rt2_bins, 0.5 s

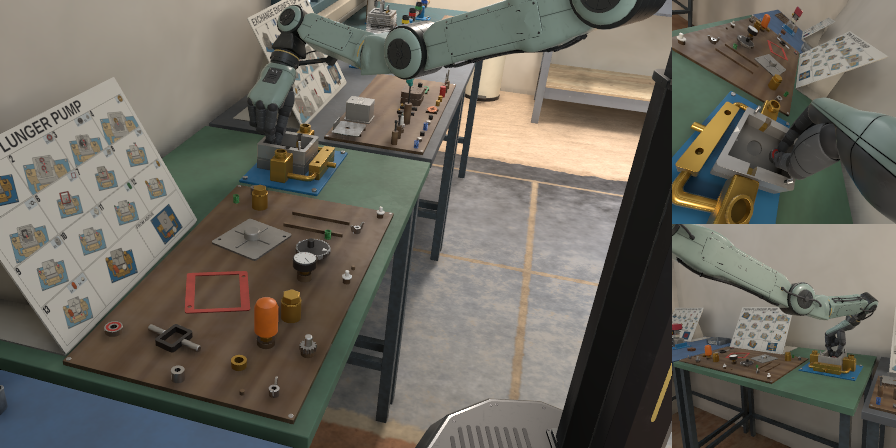R 619 -378 858, 0 0 -100, 43 90 0, 0, tips 20 47 147, 22 68 149, 8 54 76, -14 51 68. Base. Camera 496 1088 1458, -2 -88 -48, -100 -1 6

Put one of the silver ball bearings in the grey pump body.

0 128 128 125 128 128 128 255 128 126 129 127 129 128 128 128 128 128 128 128 128 128 128
